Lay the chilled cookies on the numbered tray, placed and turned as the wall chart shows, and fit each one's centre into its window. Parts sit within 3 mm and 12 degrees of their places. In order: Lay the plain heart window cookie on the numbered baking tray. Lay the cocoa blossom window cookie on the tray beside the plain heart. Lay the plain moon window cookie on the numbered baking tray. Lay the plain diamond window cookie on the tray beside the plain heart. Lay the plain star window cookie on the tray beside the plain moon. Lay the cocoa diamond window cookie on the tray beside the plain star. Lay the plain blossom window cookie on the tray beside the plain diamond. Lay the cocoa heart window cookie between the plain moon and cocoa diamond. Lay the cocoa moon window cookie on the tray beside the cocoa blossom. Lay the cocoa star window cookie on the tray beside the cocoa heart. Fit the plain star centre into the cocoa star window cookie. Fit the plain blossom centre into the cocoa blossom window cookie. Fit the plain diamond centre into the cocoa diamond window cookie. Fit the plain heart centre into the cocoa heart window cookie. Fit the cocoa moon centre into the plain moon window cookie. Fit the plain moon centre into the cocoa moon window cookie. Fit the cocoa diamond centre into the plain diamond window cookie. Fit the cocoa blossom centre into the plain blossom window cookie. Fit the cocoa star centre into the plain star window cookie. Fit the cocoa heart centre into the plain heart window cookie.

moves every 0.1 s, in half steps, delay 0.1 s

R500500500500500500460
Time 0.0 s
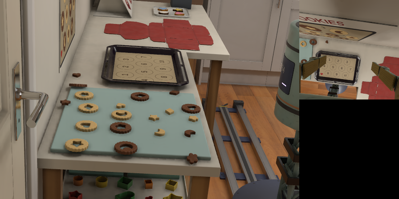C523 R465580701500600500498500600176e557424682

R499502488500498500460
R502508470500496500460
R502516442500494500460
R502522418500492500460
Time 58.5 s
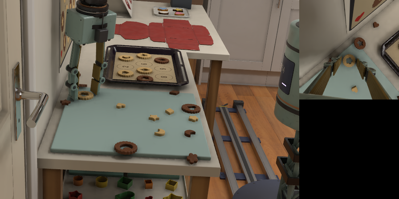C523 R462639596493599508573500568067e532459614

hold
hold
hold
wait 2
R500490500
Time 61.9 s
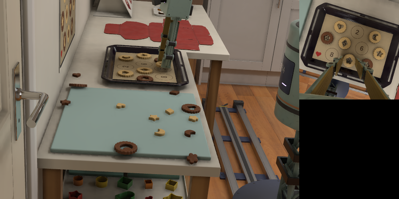C523 R524638679490599498482500598055e543437679

R500508500
R500516500
R500518500
R500510500
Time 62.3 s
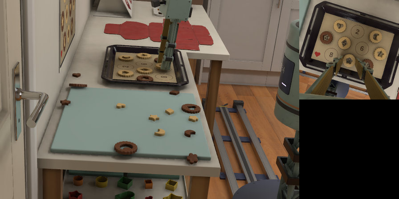C523 R524641679490599498483500598055e540439679

R500506500
R500504500500498500506
hold
hold
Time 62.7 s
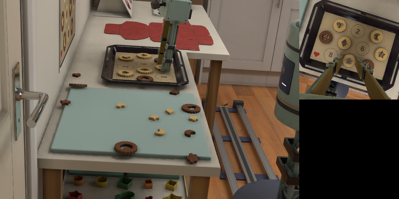C523 R524642679490599498482500598061e540440680

hold
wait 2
R500490500
R502478498500500500506
R507464485500498502500
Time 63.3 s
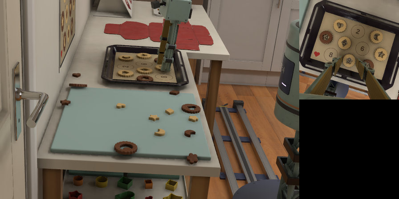C523 R524640679490599498482500598061e541438679

R510460465502496502500
R514466435502490500500
R518478407502482496500
R519490392502480494500
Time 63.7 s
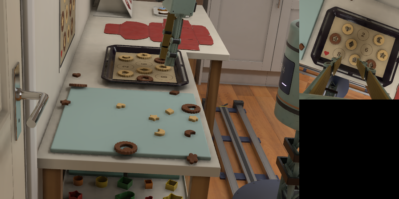C523 R526633667490599499475499597067e547431667

R520498386501480492500
R520504386501478492500
R522506388500478494500
R525508390500478496500
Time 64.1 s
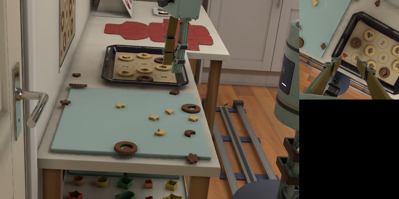C523 R530631643495600499460499592067e550430646

R525510390500480498500
R526512388500480498500
R528512388502480498500
R528512388500478498500
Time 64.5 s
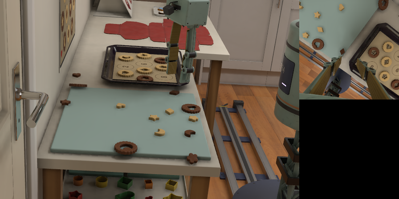C523 R534631618498600501446498584067e554430627

R526510386500478500500
R526508386498482500500
R525508390496482498500
R521512402496486498500
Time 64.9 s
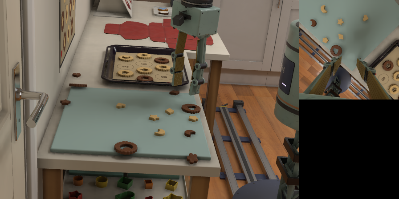C523 R539632595498600501435498576067e561432608

R517514421496490498500
R510518445498494498500
R506522472498496496500
R503518490
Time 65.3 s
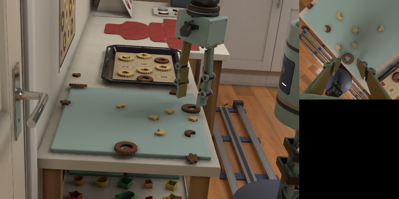C523 R541635585499600502432498573067e562435598

hold
hold
hold
R500506498
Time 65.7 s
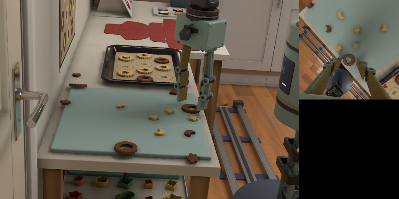C523 R541636585500600500432499573067e561436599

R500514498500502500500
R500516500
R498512500
R500506500
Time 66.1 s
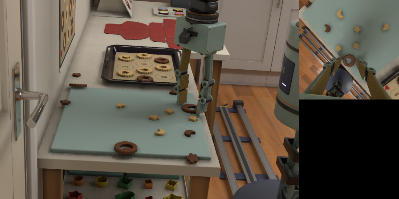C523 R541639585500600500432500574067e560438597

R500504500
hold
hold
R500500500500500500485
hold
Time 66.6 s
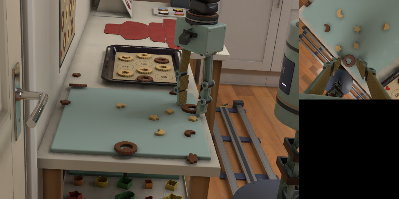C523 R541639585500600500432500574067e559439597

hold
hold
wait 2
R500490500
R500480500500502500500
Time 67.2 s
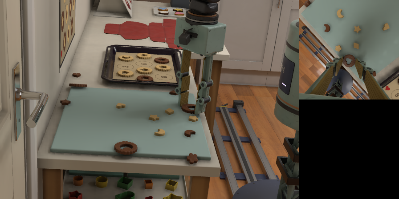C523 R541639585500600500432500574054e560438597

R498474506500510500500
R493476515500518500500
R490478531500528498500
R487482543500534498500
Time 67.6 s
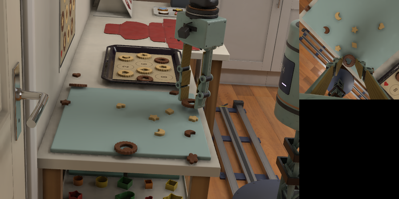C523 R540634587500600500439500579054e562434602

R483488551500538500500
R482492553500540500500
R482496553500540500500
R482498553502538500500
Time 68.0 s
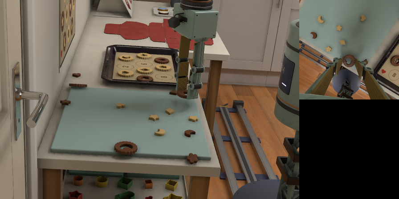C523 R536631599500600499467501594054e559432612

R484500553502538500500
R484500553502538500500
R484500553502538500500
R482500553502538500500
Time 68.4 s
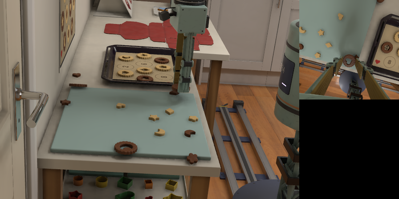C523 R533631609500600499491501600054e555432620

R482500553502540502500
R484500553502540502500
R484500553502538500500
R482500555502538500500
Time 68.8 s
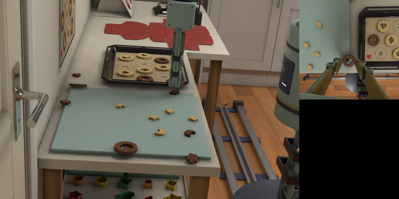C523 R529632620500600499520501598054e552431629

R482500553502538500500
R484500553502538500500
R484500553502538500500
R482500553502540502500
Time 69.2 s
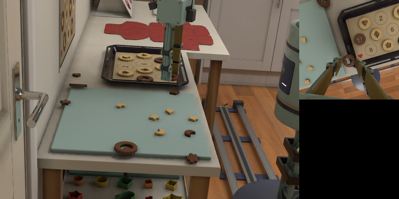C523 R525632631501600499546500589054e549432638

R482500553502540502500
R482500553502538500500
R482500553502538500500
R482500553502538500500
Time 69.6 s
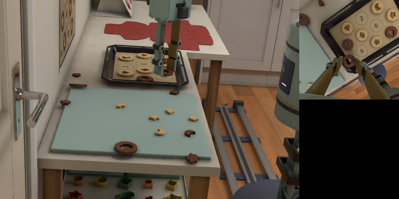C523 R521632642501600499570500572054e547432647

R484500553502538502500
R484500555502538502500
R484500553502538500500
R482500553502538500500
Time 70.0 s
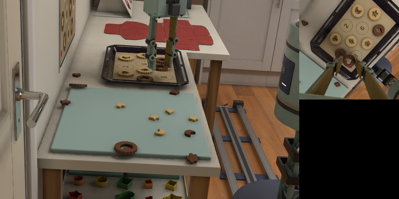C523 R518632653500600499587500550054e546432656

R482500553502538500500
R484498553502538502500
R484500555502538502500
R484500553502538500500
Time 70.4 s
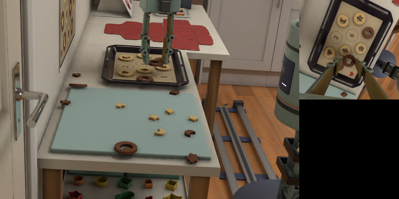C523 R514632664500600499597500523054e545433665

R482500553502538500500
R482500553502540500500
R484502553502540502500
R482504553502538502500
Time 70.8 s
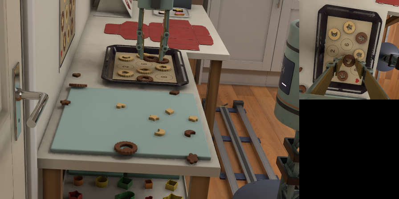C523 R510632675501600499600499495054e544434674

R482508553502538500500
R483512549502536500500
R487518541502532500500
R492522531502528502500
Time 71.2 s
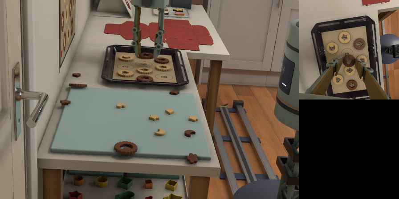C523 R507634686501600499595499468054e542437681

R495524518502520502500
R496522506502510502500
R500514500
hold
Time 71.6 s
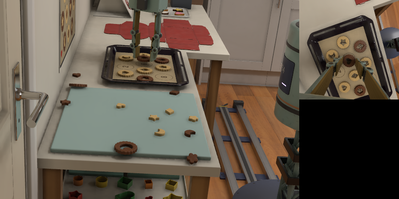C523 R506638689500600499590500457054e539441683

hold
hold
R500508500
R500516500
